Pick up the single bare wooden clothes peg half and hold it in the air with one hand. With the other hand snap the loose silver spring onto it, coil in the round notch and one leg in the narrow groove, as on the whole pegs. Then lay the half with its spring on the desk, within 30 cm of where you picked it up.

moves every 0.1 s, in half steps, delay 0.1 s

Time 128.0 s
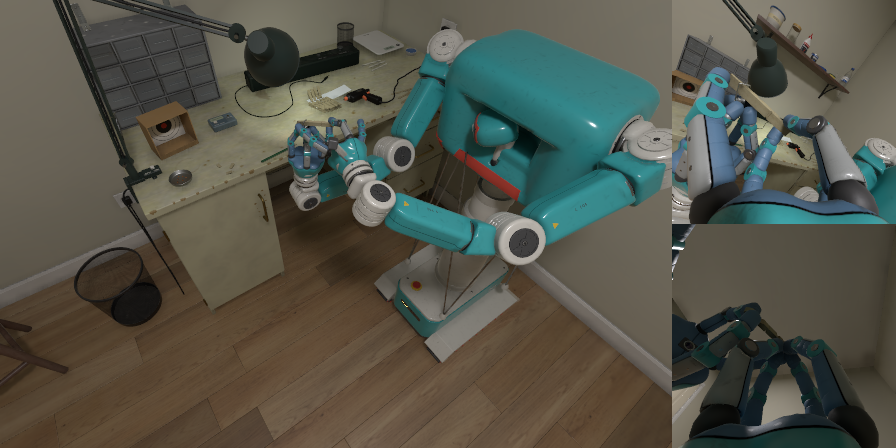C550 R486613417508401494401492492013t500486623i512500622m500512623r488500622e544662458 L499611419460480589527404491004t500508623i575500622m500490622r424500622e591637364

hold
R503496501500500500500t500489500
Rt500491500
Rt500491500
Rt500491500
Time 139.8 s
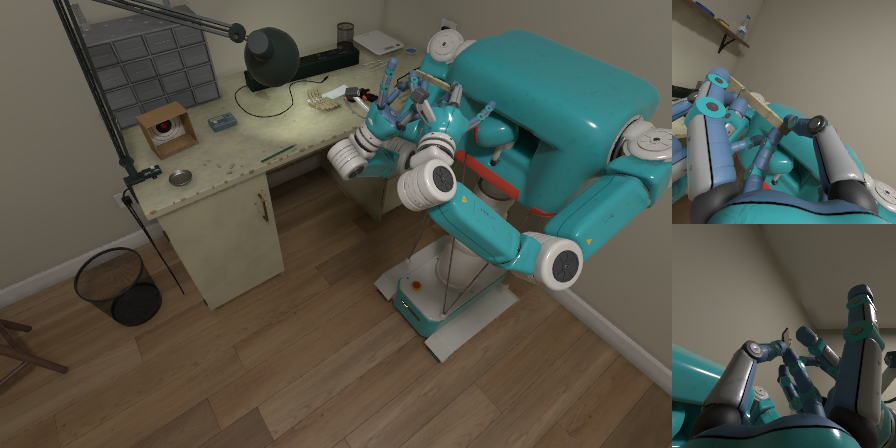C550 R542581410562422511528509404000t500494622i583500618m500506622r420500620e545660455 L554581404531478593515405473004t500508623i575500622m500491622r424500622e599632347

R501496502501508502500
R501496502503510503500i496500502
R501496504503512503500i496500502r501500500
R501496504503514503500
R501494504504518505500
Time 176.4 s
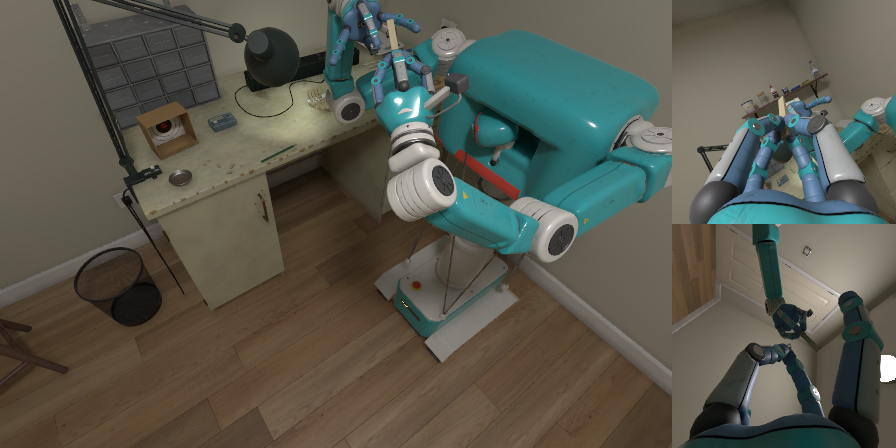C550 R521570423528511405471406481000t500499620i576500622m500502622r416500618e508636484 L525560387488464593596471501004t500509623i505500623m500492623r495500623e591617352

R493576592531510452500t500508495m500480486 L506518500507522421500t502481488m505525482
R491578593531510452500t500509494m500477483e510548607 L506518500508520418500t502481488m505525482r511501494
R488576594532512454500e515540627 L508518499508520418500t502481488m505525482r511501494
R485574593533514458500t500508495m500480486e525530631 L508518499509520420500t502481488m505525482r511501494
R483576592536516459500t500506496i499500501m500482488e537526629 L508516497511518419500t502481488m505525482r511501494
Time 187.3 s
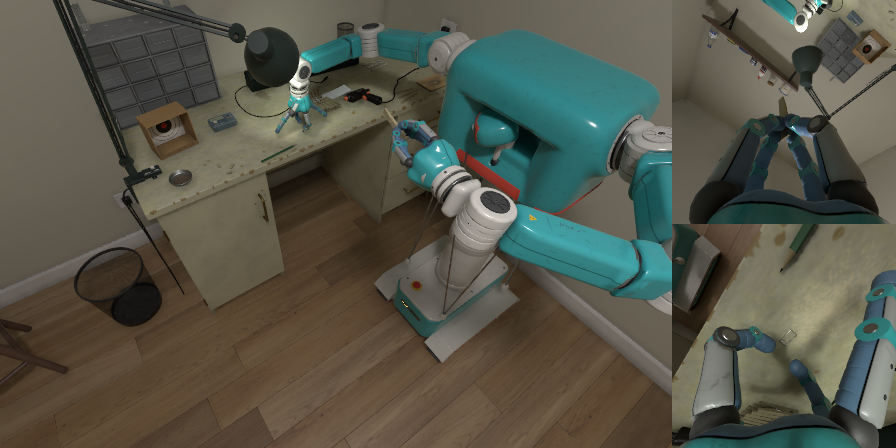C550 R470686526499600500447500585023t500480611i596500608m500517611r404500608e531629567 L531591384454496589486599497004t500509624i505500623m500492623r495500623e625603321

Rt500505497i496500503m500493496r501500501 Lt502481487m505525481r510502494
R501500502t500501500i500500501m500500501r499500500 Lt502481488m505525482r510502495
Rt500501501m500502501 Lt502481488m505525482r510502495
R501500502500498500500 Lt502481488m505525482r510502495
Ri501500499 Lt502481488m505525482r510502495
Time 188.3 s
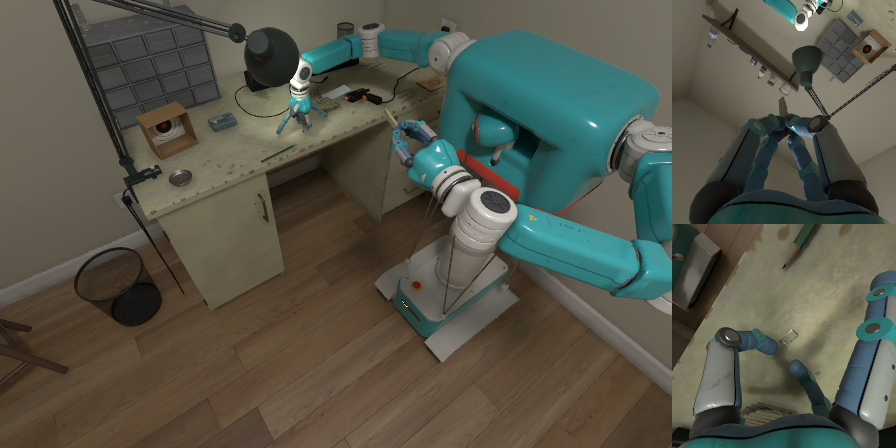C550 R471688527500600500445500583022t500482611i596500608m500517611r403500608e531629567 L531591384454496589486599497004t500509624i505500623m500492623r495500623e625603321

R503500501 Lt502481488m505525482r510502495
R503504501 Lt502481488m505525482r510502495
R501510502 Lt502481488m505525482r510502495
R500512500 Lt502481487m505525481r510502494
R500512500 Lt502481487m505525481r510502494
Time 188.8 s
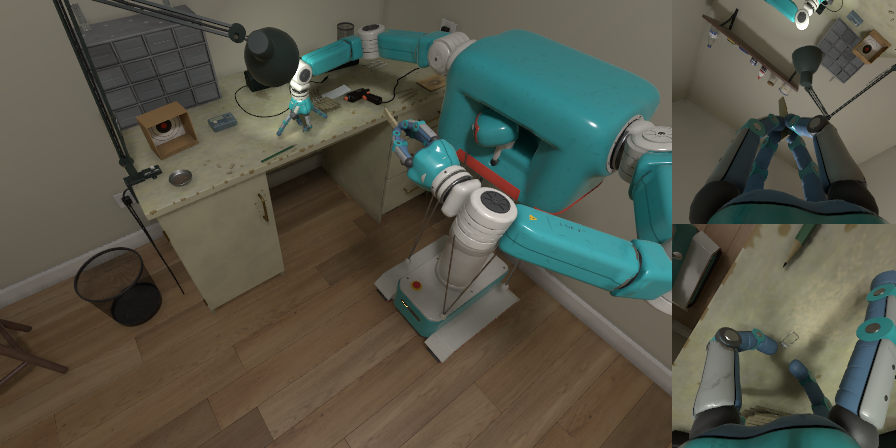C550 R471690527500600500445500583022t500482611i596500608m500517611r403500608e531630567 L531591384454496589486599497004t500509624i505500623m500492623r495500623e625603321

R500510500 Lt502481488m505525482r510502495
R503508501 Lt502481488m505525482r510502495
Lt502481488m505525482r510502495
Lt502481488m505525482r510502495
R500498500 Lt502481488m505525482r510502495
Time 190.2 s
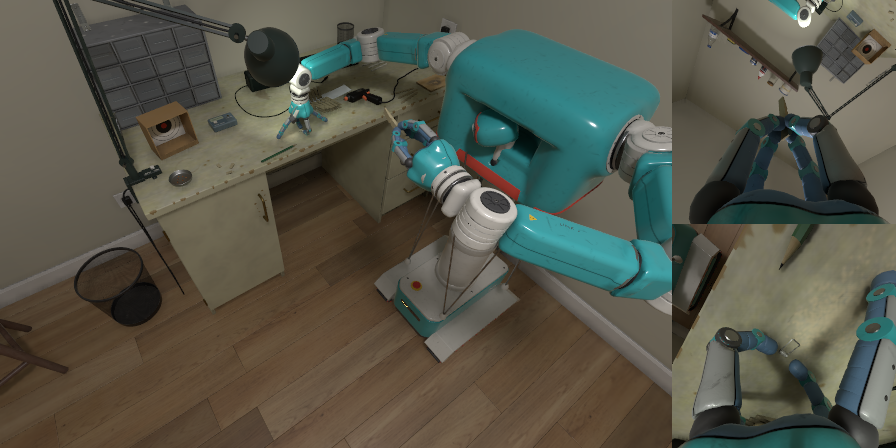C550 R471693526500600500447500585022t500482611i596500608m500517611r403500608e531632566 L531591384454496589486599497004t500509624i505500623m500492623r495500623e625603321

R500504500 Lt502481488m505525482r510502495
R502506499 Lt502481488m505525482r510502495
R503506501 Lt502481488m505525482r510502495
R501498502m500501501 Lt502481488m505525482r510502495
Lt502481488m505525482r510502495
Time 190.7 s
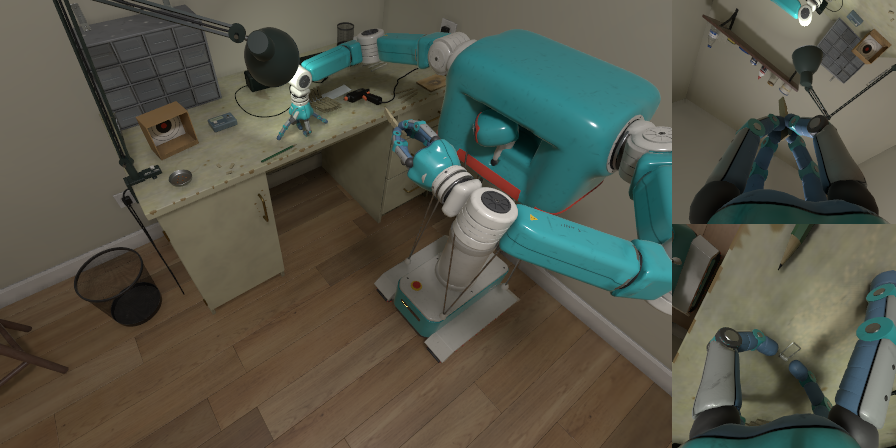C550 R471694526500600500448500585021t500483610i596500608m500517610r403500608e531633566 L531590384454496589486599497004t500509623i505500623m500492623r495500623e625603321

Rt500500501 Lt502481488m505525482r510502495
Rt500500501 Lt502481488m505525482r510502495
Lt502481488m505525482r510502495
Lt502481488m505525482r510502495
Rt500504501m500496501 Lt502481488m505525482r510502495
Rm500495500 Lt502481488m505525482r510502495
Rt500504500 Lt502481488m505525482r510502495
Rt500505500m500495500 Lt502481488m505525482r510502495
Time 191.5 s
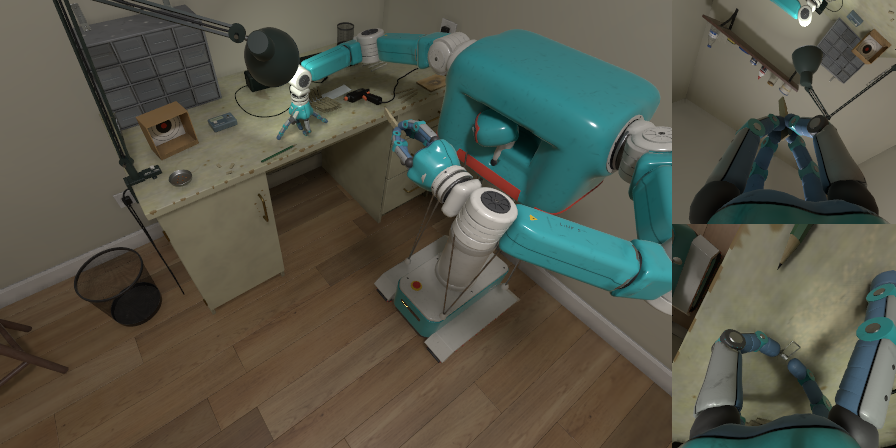C550 R470694526501600500448500585015t500486611i596500608m500514611r403500608e531633566 L531591384454496589486599497004t500509624i505500623m500492623r495500623e625603321

R503502501m500495500 Lt502481487m505525481r510502494
Rt500504500m500495500 Lt502481487m505525481r510502494
Rt500499500m500499500 Lt502481488m505525482r510502495
Rt500501498i499500502m500497497r502500501 Lt502481488m505525482r510502495
Rt500503497i496500503m500495496r505500504 Lt502481488m505525482r510502495
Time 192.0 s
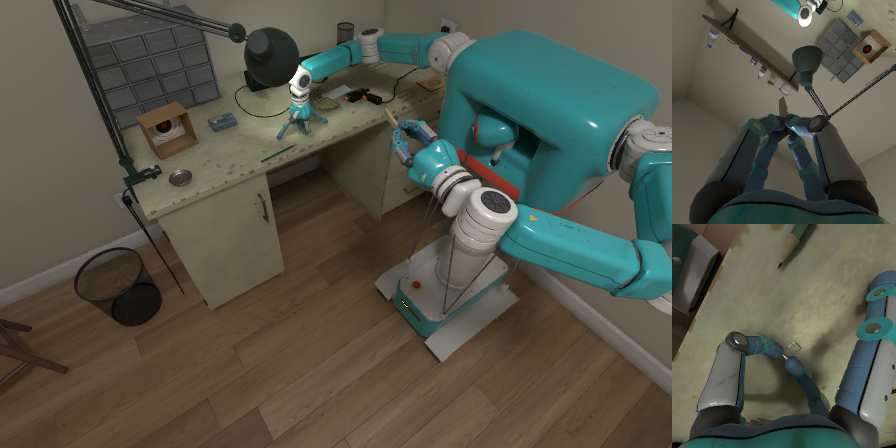C550 R471694526500600500448500585008t500489611i596500608m500511611r403500608e531633566 L531591384454496589486599497004t500509623i505500623m500492623r494500623e625603321

Rt500503498i495500504r505500504 Lt502481488m505525482r510502495
Ri493500506m500496498r505500504 Lt502481488m505525482r510502495
Ri494500505r505500504 Lt502481488m505525482r510502495
Rr505500504 Lt502481488m505525482r510502495
R503502501 Lt502481488m505525482r510502495
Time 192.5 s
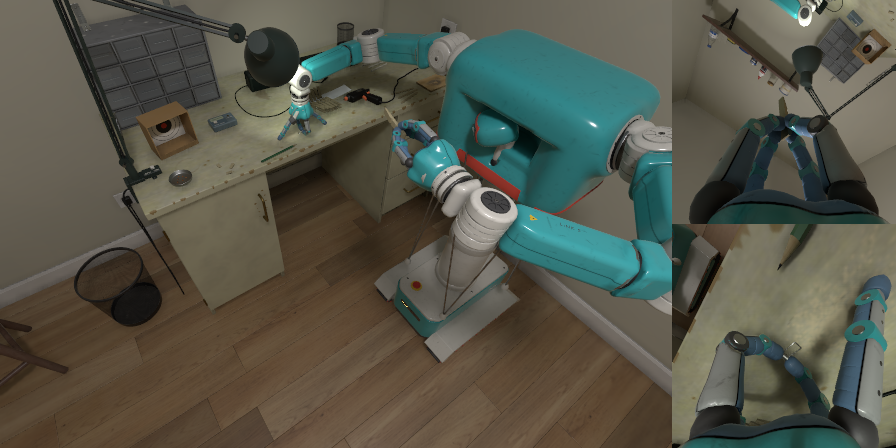C550 R470694526500600500448500585007t500490610i592500612m500511611r409500612e531633566 L531591384454496589486599497004t500509624i505500623m500492623r495500623e625603321

Rt500502499i495500504m500495497r505500504 Lt502481488m505525482r510502495
Lt502481488m505525482r510502495
Lt502481488m505525482r510502495
Lt502481488m505525482r510502495
Ri495500504r505500504 Lt502481488m505525482r510502495
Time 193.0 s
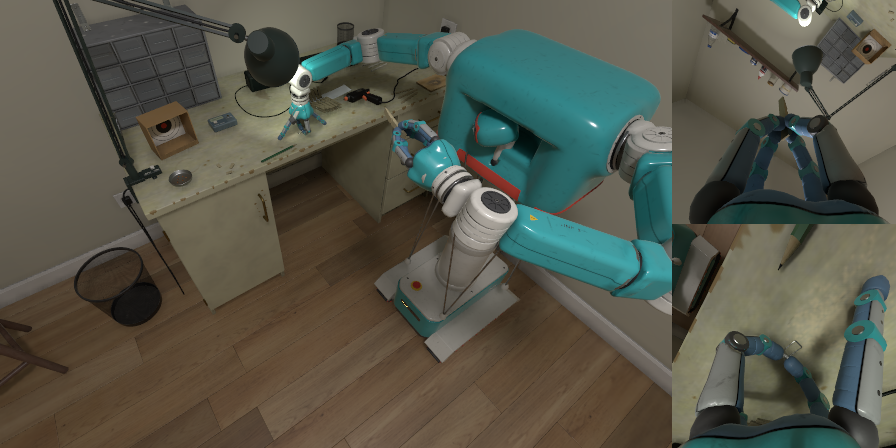C550 R471694526500600500448500585007t500490610i592500612m500510610r410500614e531633566 L531590384454496589486599497004t500509624i505500623m500492623r495500623e625603321

Lt502481487m505525481r510502494
Lt502481487m505525482r510502494
R501498502500500500500i496500503r503500502 Lt502481488m505525482r510502495
R501492502i498500502r501500500 Lt502481488m505525482r510502495
R501488502t500503499i499500500r499500499 Lt502481488m505525482r510502495
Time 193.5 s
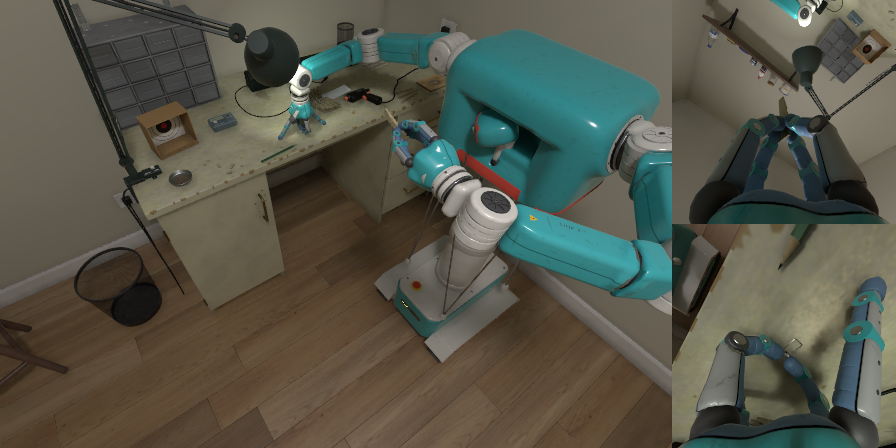C550 R470693526500600500448500585006t500490610i589500614m500509610r412500616e531632566 L531591384454496589486599497004t500509623i505500623m500492623r495500623e625603321

R502484499t500504498m500495497 Lt502481488m505525482r510502495
R502480499i501500499m500494497 Lt502481488m505525482r510502495
R501482502t500505497i496500502m500493496 Lt502481488m505525482r510502495
R501488502i495500503m500492495r497500498 Lt502481488m505525482r510502495
R500492500t500506496i494500504m500491494r498500498 Lt502481488m505525482r510502495
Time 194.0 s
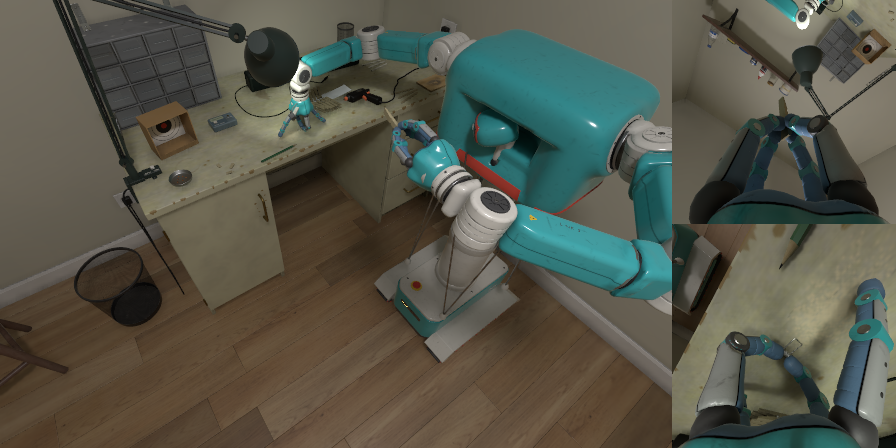C550 R471690526500600500448500585006t500490611i586500616m500509611r413500616e531630566 L531590384454496589486599497004t500509624i505500623m500492623r495500623e625603321

Rt500507495m500490493r499500499 Lt502481488m505525482r510502495
Ri496500502m500489492 Lt502481487m505525482r510502494
Rt500508494i496500502m500488491r504500502 Lt502481487m505525482r510502494
Rt500509494i496500502m500487491r505500503 Lt502481488m505525482r510502495
Rt500509493i496500502m500487490r506500504 Lt502481488m505525482r510502495
R504496499i496500502m500486489r506500503 Lt502481488m505525482r510502495
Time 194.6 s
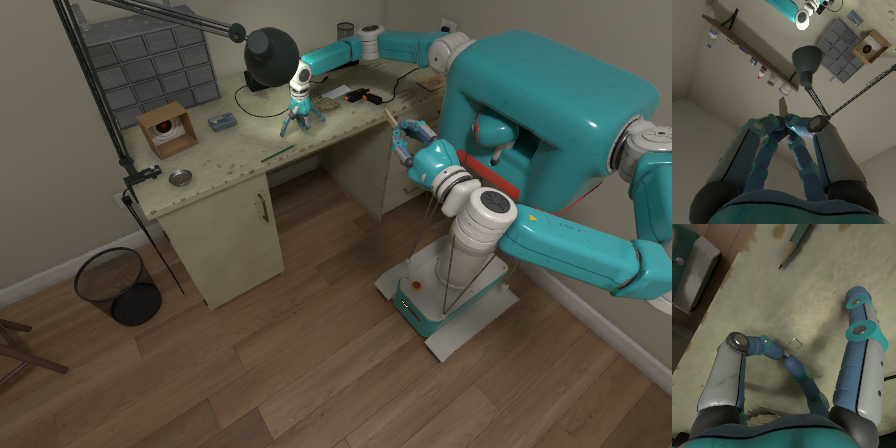C550 R470689526500600500448500585006t500491611i581500619m500510611r415500617e531630566 L531591384454496589486599497004t500509623i505500623m500492623r494500623e625603321

R512486493493498498500 Lt502481488m505525482r510502495
R520476491486494497500 Lt502481488m505525482r510502495
R522472490484494497500t500510492i498500501r504500502 Lt502481488m505525482r510502495
R519474489485496499500 Lt502481488m505525482r510502495
R512484493 Lt502481488m505525482r510502495
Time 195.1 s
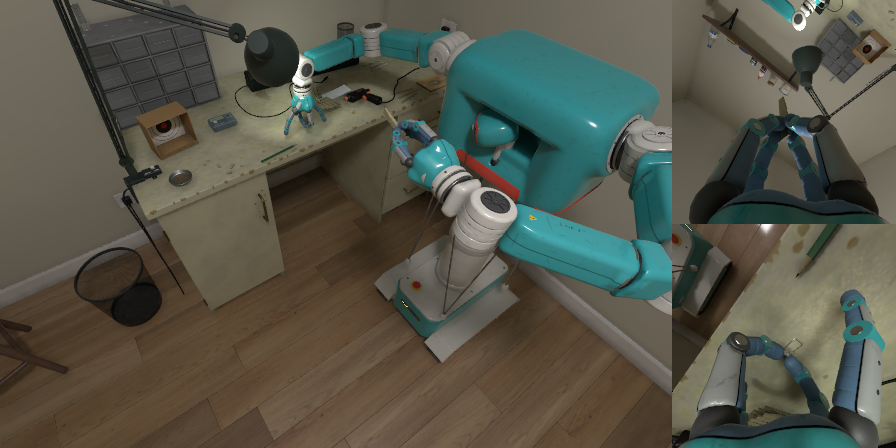C550 R474685524502600492446508583006t500491611i577500621m500510611r421500620e534629569 L531590384454496589486599497004t500509624i505500623m500492623r495500623e625603321

Lt502481487m505525482r510502494
Lt502481487m505525482r510502494
Lt502481488m505525482r510502495
Lt502481488m505525482r510502495
Lt502481488m505525482r510502495
R503494497496498500500 Lt502481488m505525482r510502495
R516478486487494499500 Lt502481488m505525482r510502495
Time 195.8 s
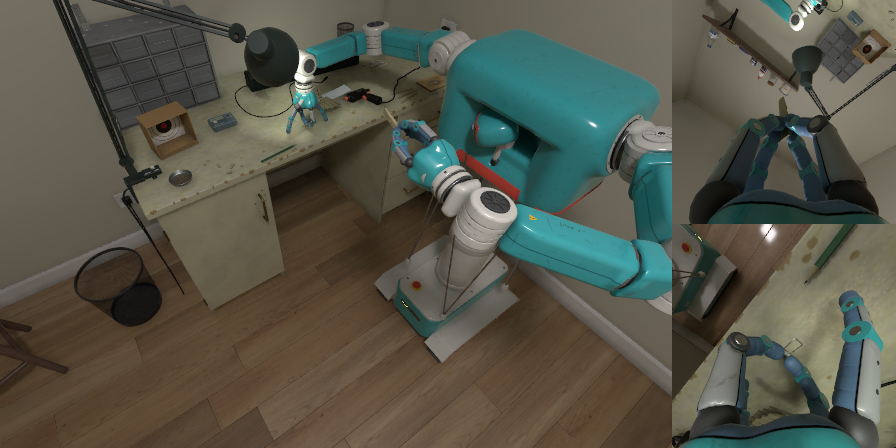C550 R475684523502599488445511583006t500491611i576500621m500510611r424500622e535628570 L531591384454496589486599497004t500509623i505500623m500492623r494500623e625603321

R529462474477492500500 Lt502481488m505525482r510502495
R533458469474490499500 Lt502481488m505525482r510502495
R536454463471490498500 Lt502481487m505525482r510502494
R543442448466486500500 Lt502481487m505525482r510502494
R551430430458482503500 Lt502481488m505525482r510502495
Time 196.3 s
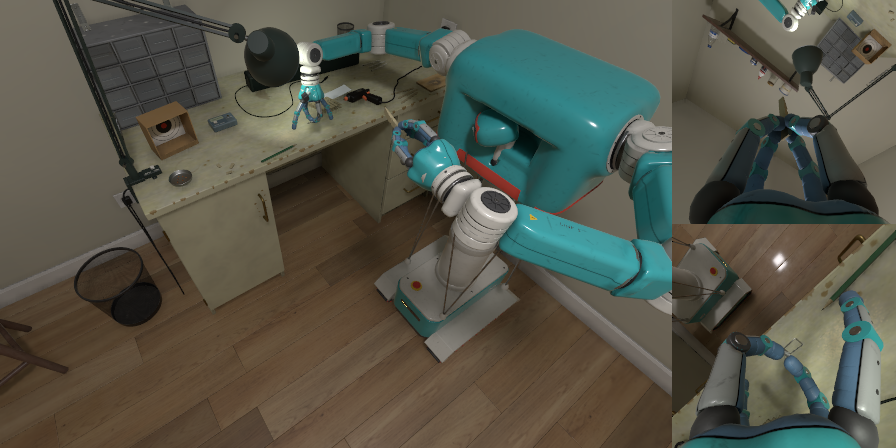C550 R482675515504595468439527574006t500491611i576500621m500510611r424500622e540629573 L531591384454496589486599497004t500509624i505500623m500492623r495500623e625603321

R553426419456482503500 Lt502481488m505525482r510502495
R549428414459482504500 Lt502481488m505525482r510502495
R544430411460482506500 Lt502481488m505525482r510502495
R541430408461482510500 Lt502481488m505525482r510502495
R540432406462484512500 Lt502481488m505525482r510502495
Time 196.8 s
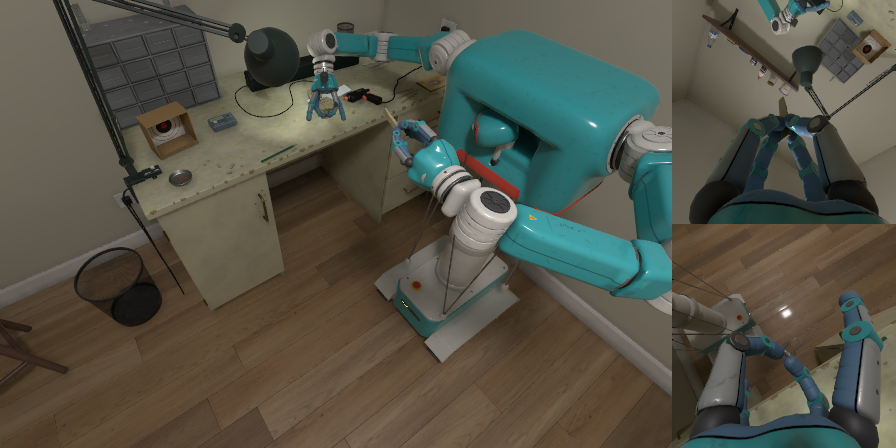C550 R496653490508574433425549545006t500491611i576500621m500510611r424500622e541639571 L531591384454496589486599497004t500509624i505500623m500492623r494500623e625603321

R539434404464484511500 Lt502481488m505525482r510502495
R537434403464484513500 Lt502481487m505525482r510502494
R535434404466486517500 Lt502481487m505525482r510502494
R532434403466488519500 Lt502481488m505525482r510502495
R532434401467488521500 Lt502481488m505525482r510502495
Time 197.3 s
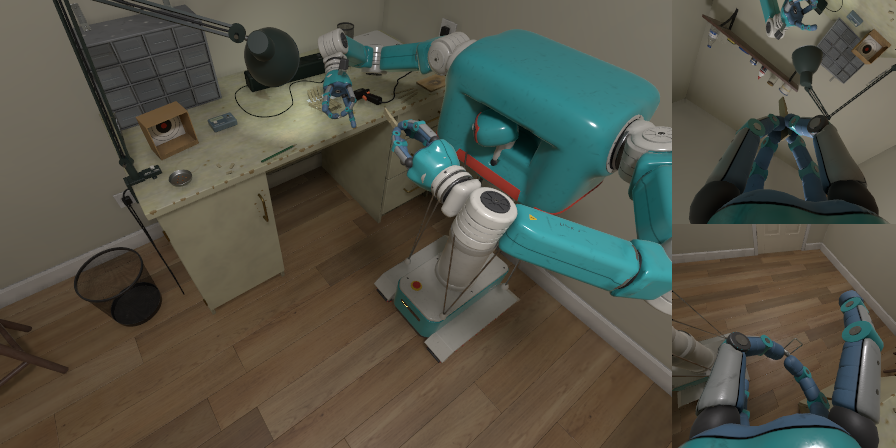C550 R506634462510550414413547517006t500491611i576500621m500510611r424500622e532646560 L531591384454496589486599497004t500509623i505500623m500492623r494500623e625603321

R530434402468488523500 Lt502481488m505525482r510502495
R531434404466488523500e455522423 Lt502481488m505525482r510502495
R529432404467490525500e454518415 Lt502481488m505525482r510502495
R529430404468492529500e454508410 Lt502481488m505525482r510502495
R529428404469492531500 Lt502481487m505525482r510502495
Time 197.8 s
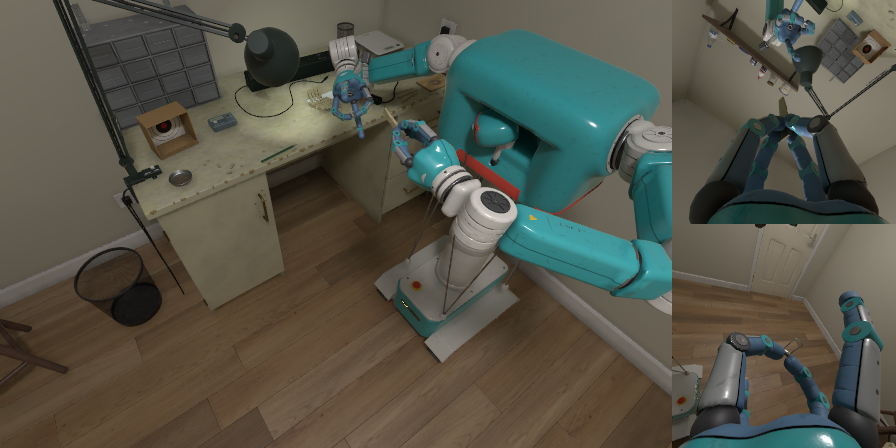C550 R514616435512525404404527495006t500491611i576500621m500510611r424500622e518649538 L531591384454496589486599497004t500509624i505500623m500492623r494500623e625603321

R527428407469494533500 Lt502481487m505525482r510502495
R525432416471496532500 Lt502481487m505525482r510502494
R522436428473498531500 Lt502481488m505525482r510502495
R517448447478500527500 Lt502481488m505525482r510502495
R515458458482500521500 Lt502481488m505525482r510502495
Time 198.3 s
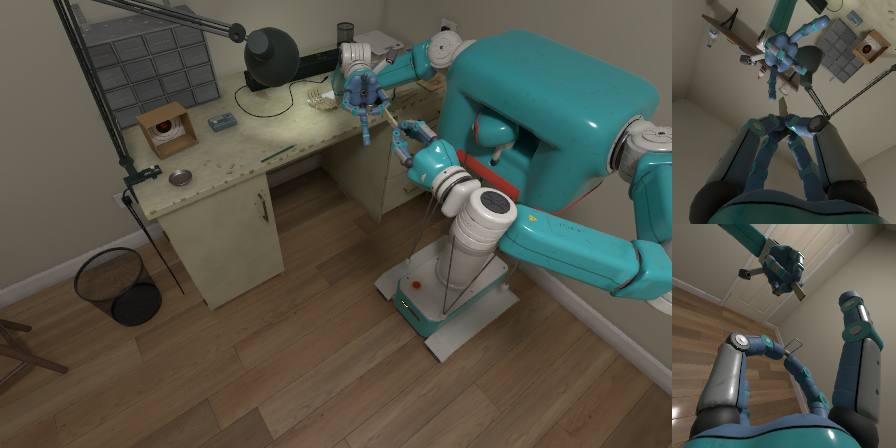C550 R520597411512503401401495488006t500491611i576500621m500510611r424500622e510646515 L531591384454496589486599497004t500509623i505500623m500492623r495500623e625603321

R514478463 Lt502481488m505525482r510502495
R515494467499500503500 Lt502481488m505525482r510502495
R510498481 Lt502481487m505525482r510502494
Lt502481487m505525482r510502494
Lt502481488m505525482r510503495
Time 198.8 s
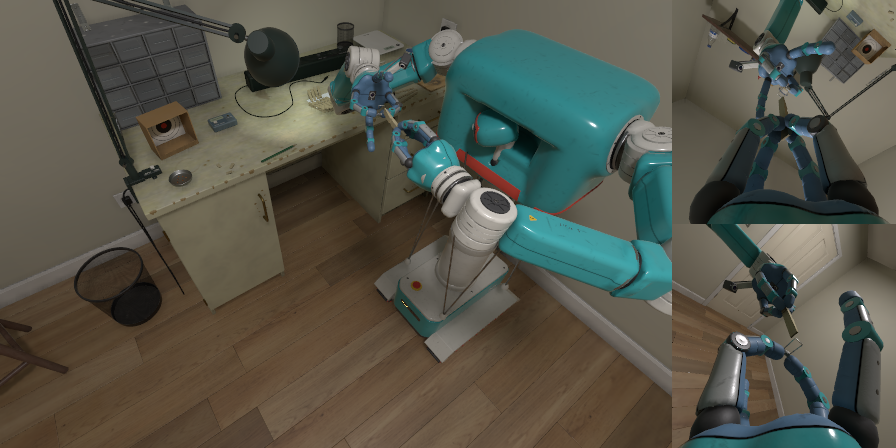C550 R523594403512498401402487488006t500491611i576500621m500510611r424500622e509646507 L531591384454496589486599497004t500509623i505500623m500492623r494500623e625603321

Lt502481488m505525482r510502495
R503496501 Lt502481488m505525482r510502495
Lt502481488m505525482r510502495
Lt502481488m505525482r510502495
R504494499497496499500 Lt502481487m505525482r510503495
R503492497497492497500 Lt502481487m505525482r510503495
R505492496497490497500 Lt502481488m505525482r510503495
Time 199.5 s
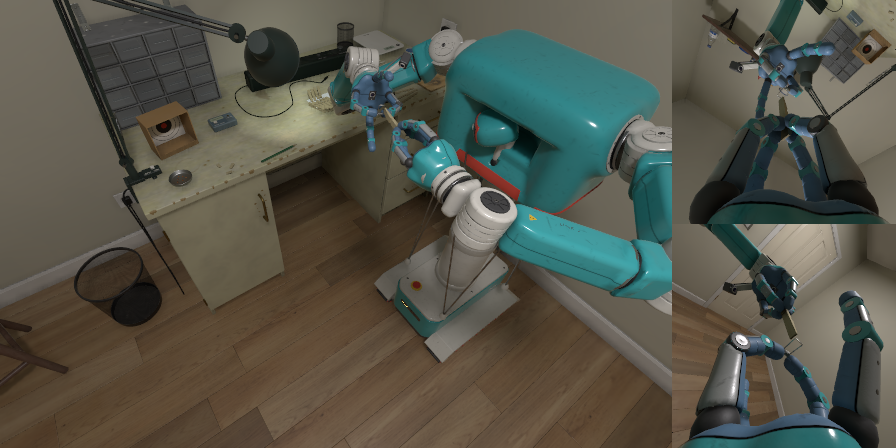C550 R523593403515497401402489485006t500491611i576500621m500510611r424500622e509646507 L531591384454496589486599497004t500509623i505500623m500492623r495500623e625603321

R505492496497492499500 Lt502481488m505525482r510503495
R506494493499496498500 Lt502481488m505525482r510503495
R506498493 Lt502481488m505525482r510503495
R505498492 Lt502481487m505525482r510503494
R505498492 Lt502481487m505525482r510503494
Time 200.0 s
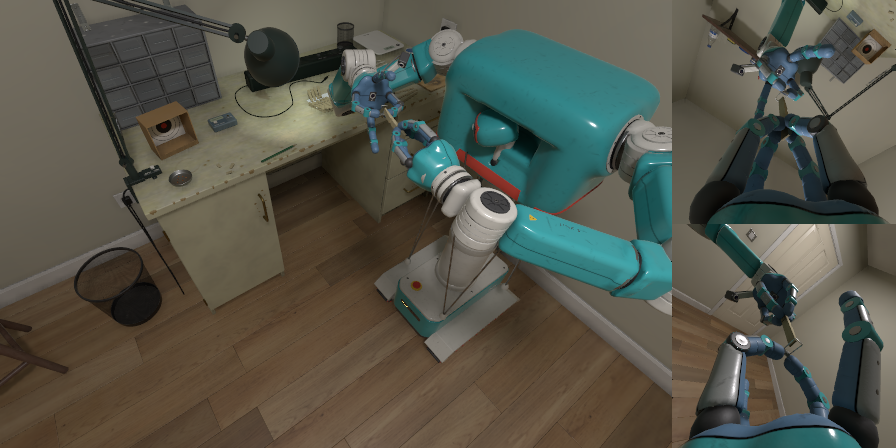C550 R524592401519496402402490482006t500491611i576500621m500510611r424500622e509646504 L531591384454496589486599497004t500509623i505500623m500492623r495500623e625603321

R507498489 Lt502481487m505525482r510503494
R507498489 Lt502481488m505525482r510503495
R507496489 Lt502481488m505525482r510503495
R507496489 Lt502481488m505525482r510503495
R506498487500502500500 Lt502481488m505525482r510503495
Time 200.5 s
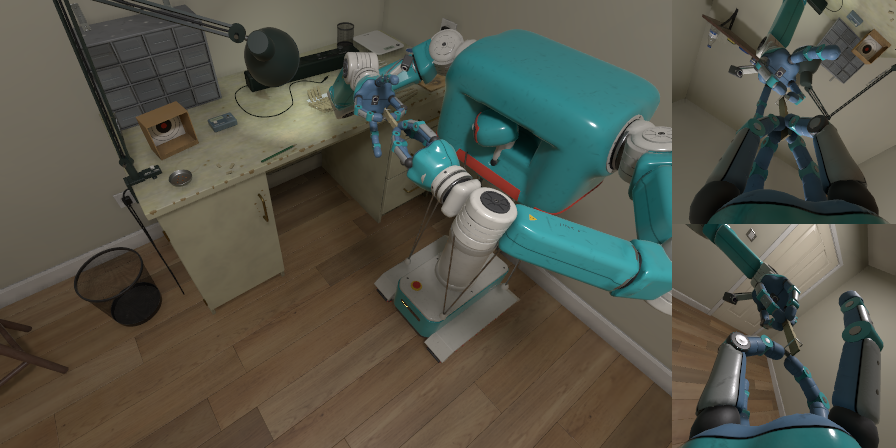C550 R526592397519496402402490482006t500491611i576500621m500510611r424500622e509645501 L531591384454496589486599497004t500509623i505500623m500492623r494500623e625603321

R506498487 Lt502481488m505525482r510503495
R508498488 Lt502481487m505525482r510503495
R507496489498502501500 Lt502481487m505525482r510503495
R505496490498504501500 Lt502481488m505525482r510503495
R505496492500506500500 Lt502481488m505525482r510503495
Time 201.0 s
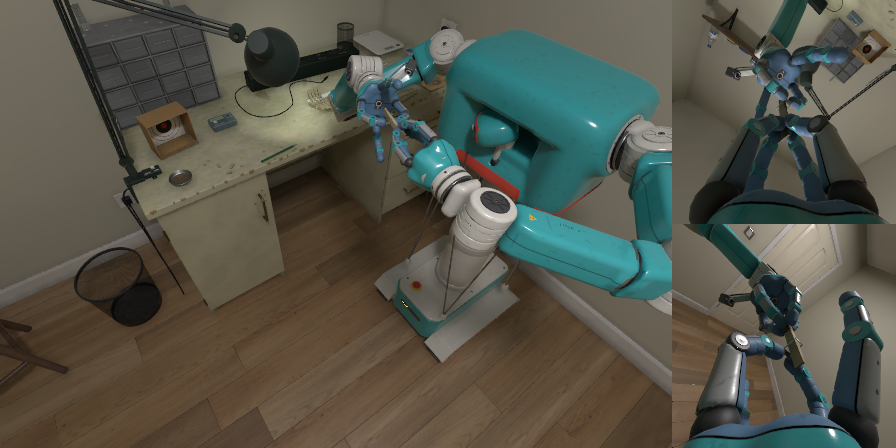C550 R527593393516495401402490484006t500491611i576500621m500510611r424500622e509646497 L531591384454496589486599497004t500509623i505500623m500492623r494500623e625603321

R506496493500508500500 Lt502481488m505525482r510503495
R506496493498508501500 Lt502481488m505525482r510503495
Lt502481488m505525482r510503495
Lt502481488m505525482r510503495
Lt502481487m505525482r510503494
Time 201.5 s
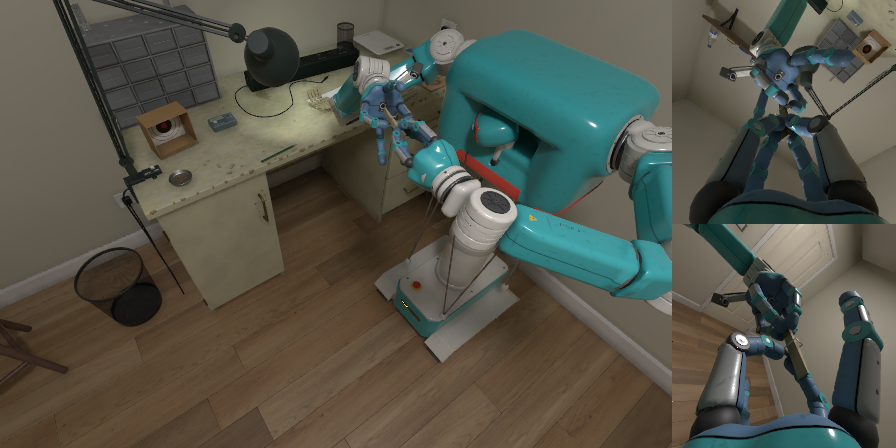C550 R528592392512495401401489489006t500491611i576500621m500510611r424500622e510647495 L531591384454496589486599497004t500509624i505500623m500492623r495500623e625603321

Lt502481487m505525482r510503494
Lt502481487m505525482r510503495
Lt502481488m505525482r510503495
Lt502481488m505525482r510503495
Lt502481488m505525482r510503495
R503498501500502500500 Lt502481488m505525482r510503495
R503500497500508500500 Lt502481488m505525482r510503495
R506500493500514500500 Lt502481488m505525482r510503495
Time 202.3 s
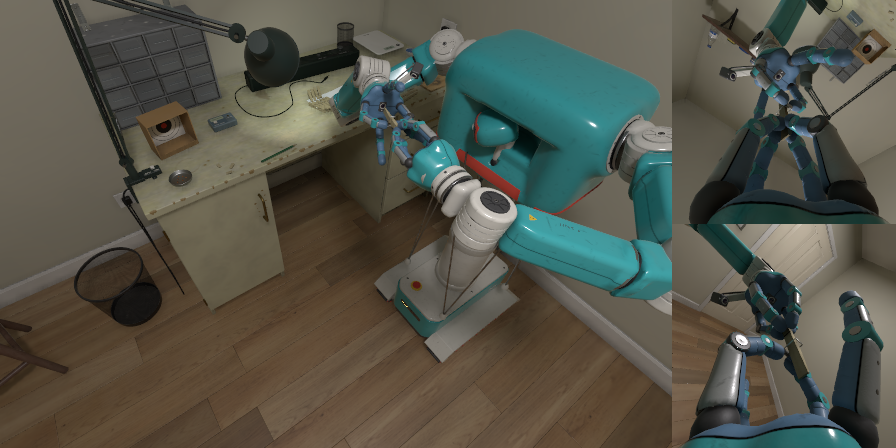C550 R527593392509495401401489491006t500491611i576500621m500510611r424500622e511648494 L531591384454496589486599497004t500509624i505500623m500492623r494500623e625603321

R508498493500518500500 Lt502481487m505525482r510503495
R506498493500520500500 Lt502481487m505525482r510503495
R505498496497522499500 Lt502481488m505525482r510503495
R504498499496522500500 Lt502481488m505525482r510503495
R504498500497522499500 Lt502481488m505525482r510503495
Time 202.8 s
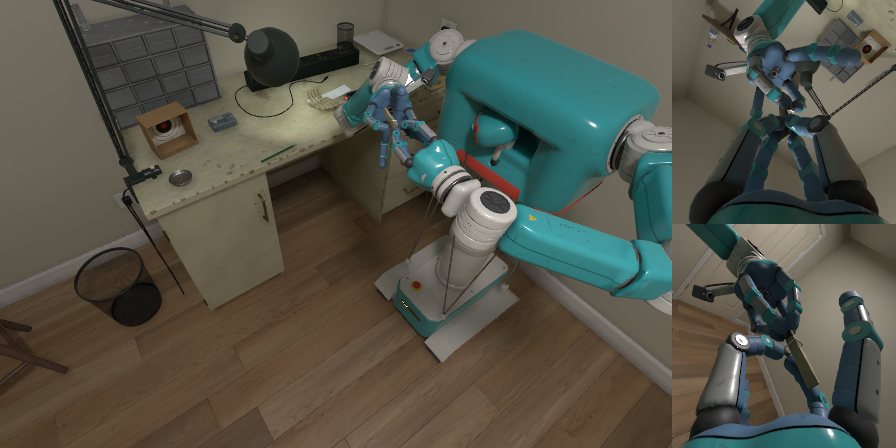C550 R528593390492494400401490508006t500491611i576500621m500510611r424500622e514651487 L531591384454496589486599497004t500509623i505500623m500492623r495500623e625603321

R504498500497520499500 Lt502481488m505525482r510503495
R503496501498512501500 Lt502481488m505525482r510503495
Lt502481487m505525482r510503494
R503498501 Lt502481487m505525482r510503494
R503498501500500500500 Lt502481487m505525482r510503494
Lt502481488m505525482r510503495
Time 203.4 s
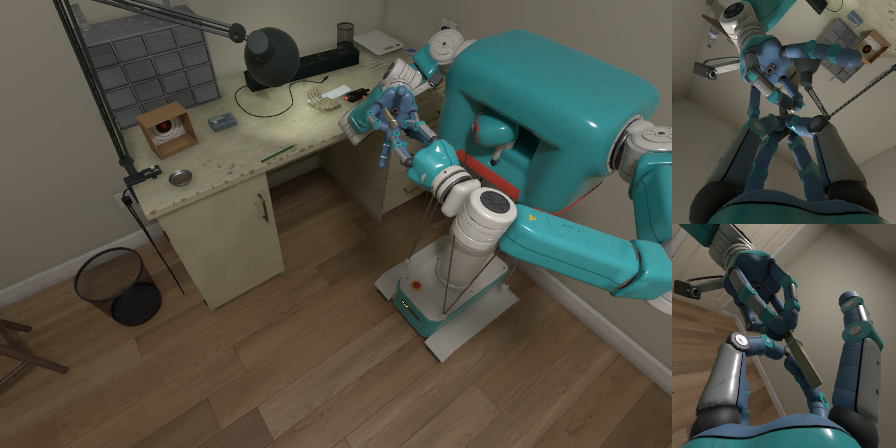C550 R528593390481493402402490520006t500491611i576500621m500510611r424500622e518654482 L531591384454496589486599497004t500509623i505500623m500492623r495500623e625603321

Lt502481488m505525482r510503495
Lt502481488m505525482r510503495
Lt502481488m505525482r510503495
R503498501500502500500 Lt502481487m505525482r510503495
R504498499498506501500 Lt502481487m505525482r510503495
R504496499496510501500 Lt502481488m505525482r510503495
R504498499496512501500 Lt502481488m505525482r510503495
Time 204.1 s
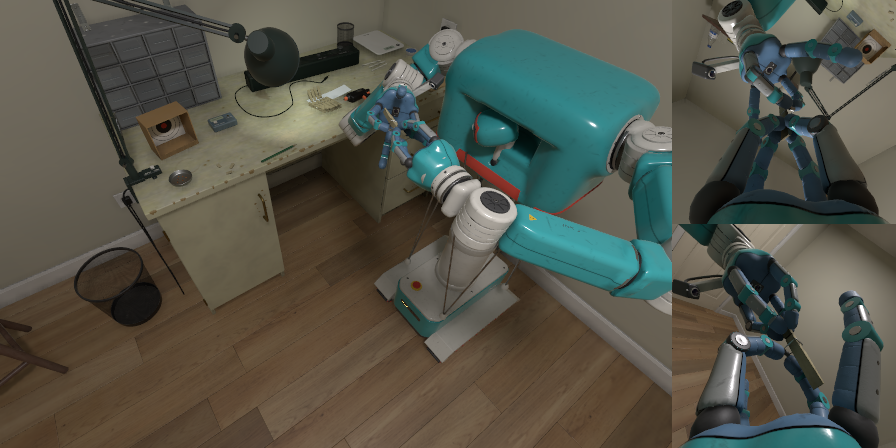C550 R528593390479492403403490522006t500491611i576500621m500510611r424500622e519655481 L531591384454496589486599497004t500509623i505500623m500492623r494500623e625603321

R504498500496512501500 Lt502481488m505525482r510503495
Lt502481488m505525482r510503495
Lt502481488m505525482r510503495
Lt502481488m505525482r510503495
Lt502481487m505525482r510503495
Lt502481487m505525482r510503494
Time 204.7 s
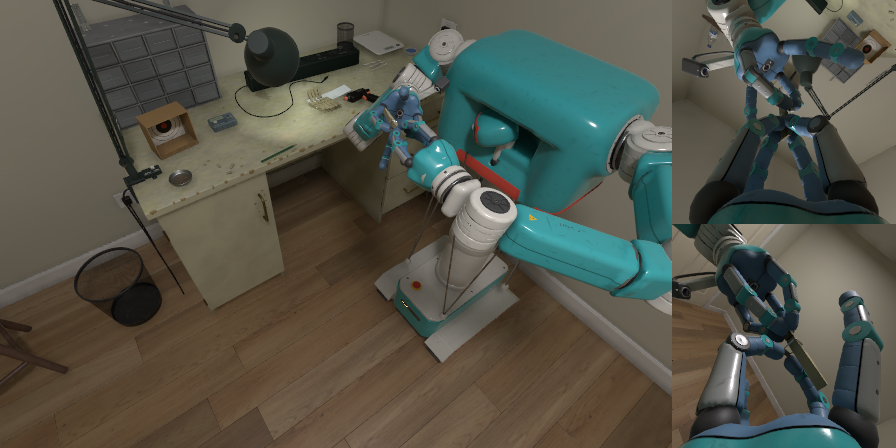C550 R528593389472490405405490529006t500491611i576500621m500510611r424500622e522657478 L531591384454496589486599497004t500509623i505500623m500492623r495500623e625603321

Lt502481487m505525482r510503494
Rm500486490 Lt502481488m505525482r510503495
Lt502481488m505525482r510503495
Rt500507494m500490493 Lt502481488m505525482r510503495
Rt500502499m500497498 Lt502481488m505525482r510503495
Rt500499500m500501499 Lt502481488m505525482r510503495
Rt500497500m500502499 Lt502481487m505525482r510503495
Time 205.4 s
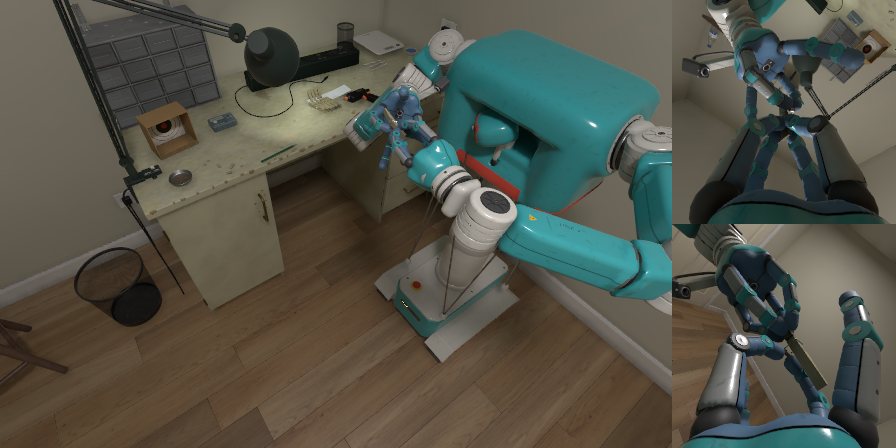C550 R528593389472490405405490529006t500491611i576500621m500510612r424500622e522657478 L531591384454496589486599497004t500509624i505500623m500492623r494500623e625603321

Rt500496500m500504500 Lt502481487m505525482r510503495
Rt500492500i506500497m500507500r494500497 Lt502481488m505525482r510503495
Ri513500493r488500493 Lt502481488m505525482r510503495
Ri514500492r486500492 Lt502481488m505525482r510503495
Ri513500491r487500492 Lt502481488m505525482r510503495
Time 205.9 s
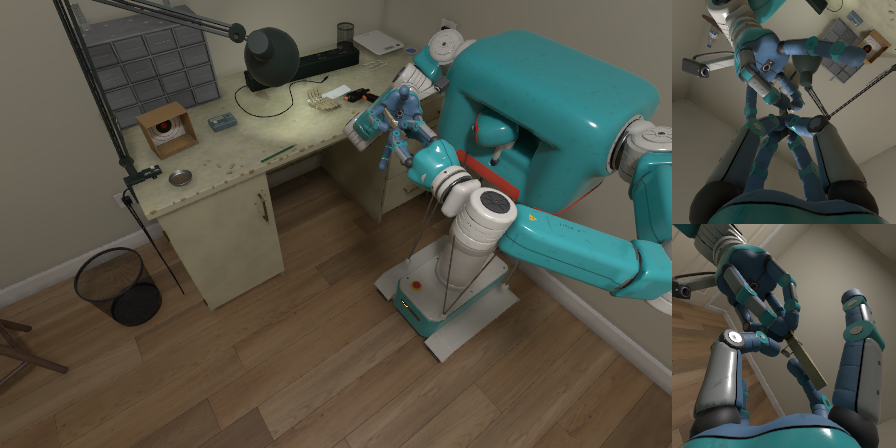C550 R528593389472490405405490529019t500483611i583500618m500516611r417500618e522657478 L531591384454496589486599497004t500509623i505500623m500492623r495500623e625603321

Ri509500493r490500493 Lt502481488m505525482r510503495
Ri507500495r494500495 Lt502481487m505525482r510503494
Rr496500496 Lt502481487m505525482r510503494
Lt502481487m505525482r510503494
Ri501500499r497500497 Lt502481488m505525482r510503495
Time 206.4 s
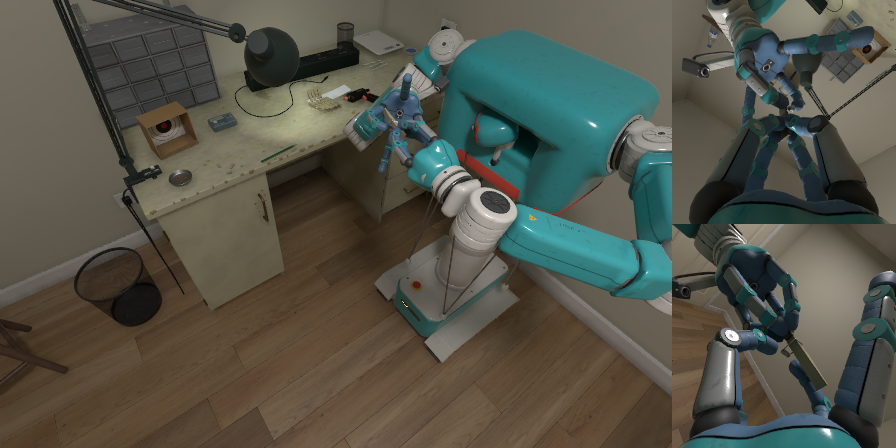C550 R528593389472490405405490529022t500482611i596500609m500517611r407500611e522657478 L531591384454496589486599497004t500509623i505500623m500492623r494500623e625603321

Lt502481488m505525482r510503495
Rr497500497 Lt502481488m505525482r510503495
Rr497500497 Lt502481488m505525482r510503495
R501502504 Lt502481487m505525482r510503495
R503508508 Lt502481487m505525482r510503495
R502514512 Lt502481488m505525482r510503495
R503516514 Lt502481488m505525482r510503495
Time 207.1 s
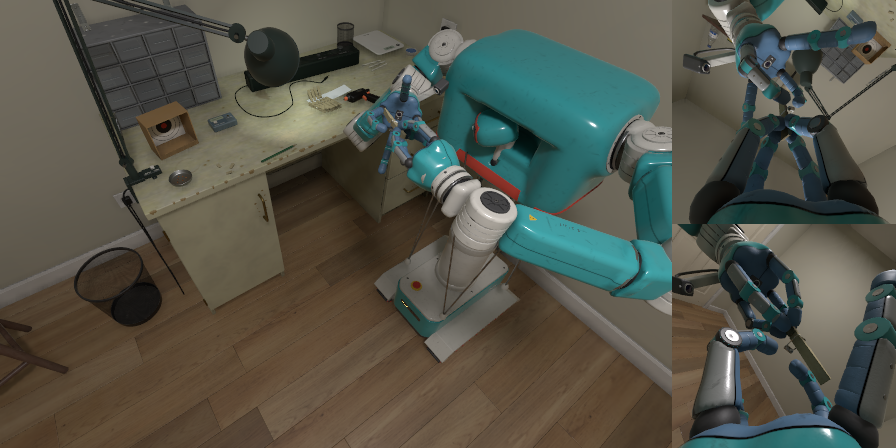C550 R528596391472490405405490529022t500482611i596500608m500517611r407500612e522659480 L531591384454496589486599497004t500509623i505500623m500492623r494500623e625603321

R502516512 Lt502481488m505525482r510503495
R503510509e500510517 Lt502481488m505525482r510503495
R502504506 Lt502481488m505525482r510503495
Lt502481488m505525482r510503495
R503498501 Lt502481487m505525482r510503495
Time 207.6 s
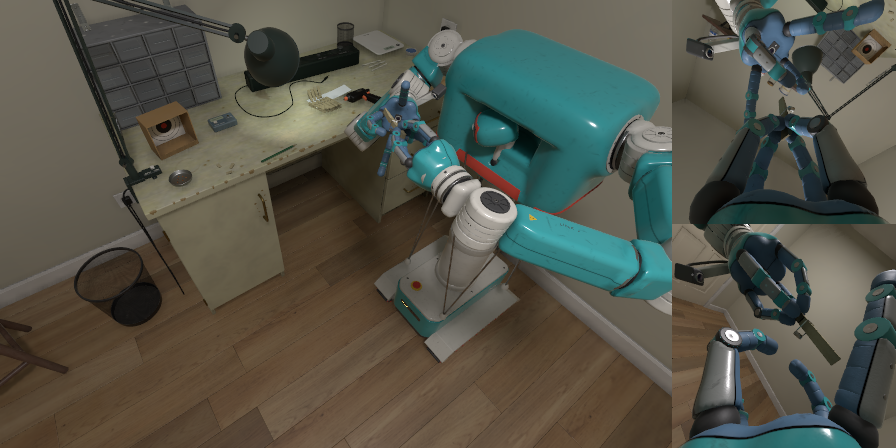C550 R529599392472490405405490529022t500482611i596500608m500517611r407500612e523661483 L531591384454496589486599497004t500509624i505500623m500492623r495500623e625603321

Lt502481487m505525482r510503494
Rt500500501m500501501 Lt502481487m505525482r510503494
Rt500492507m500508507 Lt502481488m505525482r510503495
Rt500476513m500526514 Lt502481488m505525482r510503495
Rt500460513m500543513r498500498 Lt502481488m505525482r510503495
Rt500456506m500544507 Lt502481488m505525482r510503495
Rt500466499m500535499 Lt502481488m505525482r510503495
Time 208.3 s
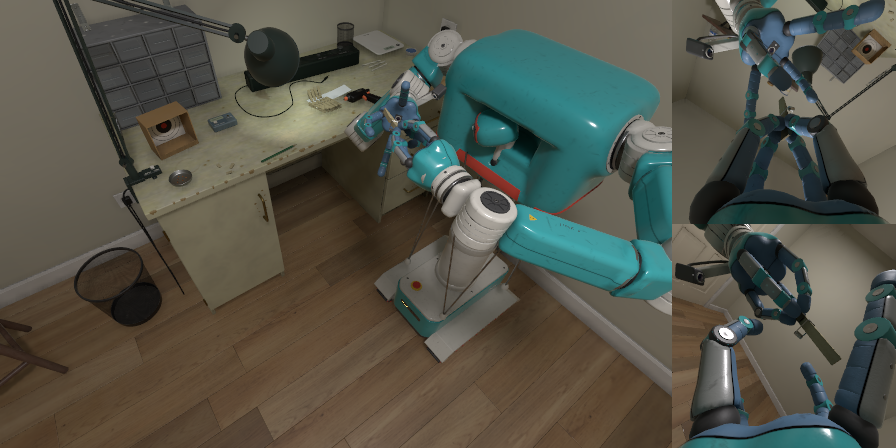C550 R529599392472490405405490529094t500446626i596500608m500554626r408500612e523661483 L531591384454496589486599497004t500509624i505500623m500492623r494500623e625603321

Rt500481497r496500496 Lt502481487m505525482r510503495
Lt502481487m505525482r510503495
Lt502481488m505525482r510503495
Rt500501501m500499500 Lt502481488m505525482r510503495
Rt500514501m500490500 Lt502481488m505525482r510503495
R501498504502498499500t500513500m500488500 L503498503t502481488m505525482r510503495
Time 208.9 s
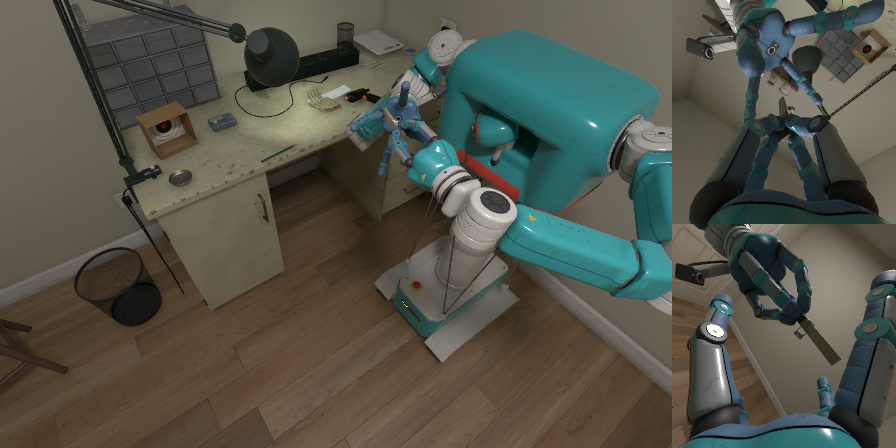C550 R529599392472490405405490529126t500428623i596500608m500571623r408500612e523661483 L531591384454496589486599497004t500509623i505500623m500492623r495500623e625603321

R501500504505494496500m500489499 L503500503500498500500t502481487m505525482r510503494
R504500505507490495500t500506499m500490500 L504502505500496500500t502481487m505525482r510503494
R505502507509486495500t500505500m500489500 L505506507501496497500t502481487m505525482r510503494
R505504509512484491500t500506500m500488500 L507508506501494497500t502481488m505525482r510503495
R504506511513480489500t500506500m500489500 L507508508501494497500t502481488m505525482r510503495
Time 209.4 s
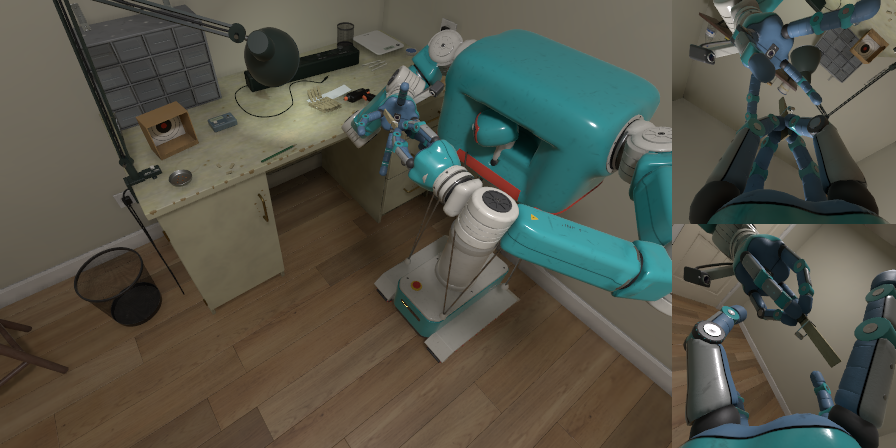C550 R529600393480497402402493520097t500444623i596500608m500554623r408500612e519658487 L531592385452496587487599497004t500509623i505500623m500492623r494500623e627604320

R506506511515476488500t500507500m500489500 L508510510501494497500t502481488m505525482r510503495
R504508511514474486500t500507500m500488500 L509512512501492497500t502481488m505525482r511503495
R505510513515472484500t500507500m500488500 L509514512501490497500t502481487m505525482r511503495
R507512514515470482500t500508500m500488500 L509514512501490497500t502481488m505525482r510503495
R506512515514468480500t500508500m500488500 L509516514501490497500t502481487m505525482r510503494
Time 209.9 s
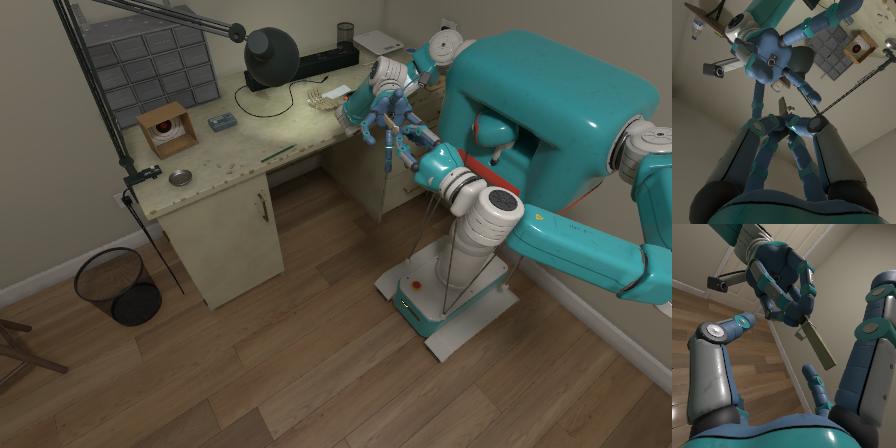C550 R531603396504511401400505496070t500454623i596500608m500537623r408500612e514653494 L533596387445497583490599497004t500509623i505500623m500492623r495500623e631605319

R506516515513466478500t500511500m500487500 L510518516503490497500t502481487m505525482r510503494
R506516515513466478500t500512500m500488500 L512520515503488497500t502481487m505525482r510503494
R506516515511466477500t500512500m500494500 L513520517503486497500t502481488m505525482r510503495
R506518515507464474500t500513500m500495500 L513520519503486497500t502481488m505525482r510503495
R506520515505464473500t500504499m500496499 L511522519503488497500t502481488m505525482r510503495
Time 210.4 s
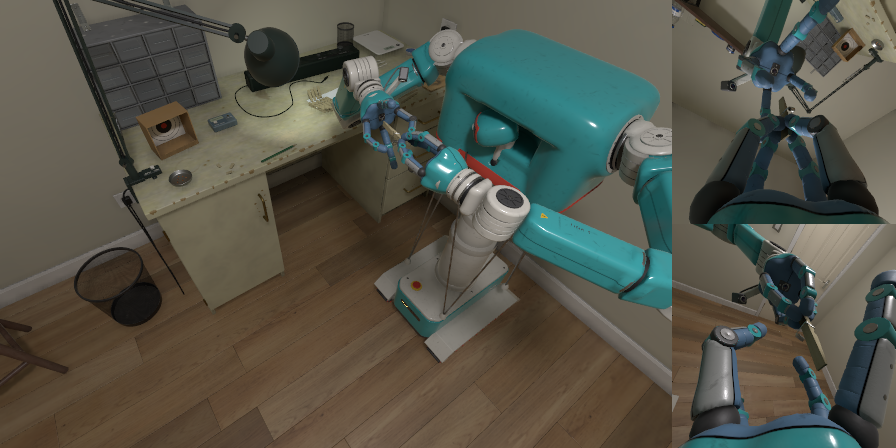C550 R532608400534518408408525471042t500468624i596500608m500523624r408500612e513652498 L535601391436496577493600499004t500509623i505500623m500492623r494500623e634608317

R504520516501464474500t500505498i498500502m500489496r497500497 L511522517503488497500t502481488m505525482r510503495
R504520516497464474500t500505500i500500501m500499500r496500496 L511524519502486495500t502481488m505525482r510503495
R505520513496464472500t500506499i499500501m500494498r497500497 L511524519502486495500t502481488m505525482r510503495
R504520511493466470500t500511496i497500503m500489494r499500499 L511524519503486497500t502481487m505525482r510503494
R502522510490466472500t500501500i501500499m500504501r497500497 L511522519503486497500t502481487m505525482r510503494
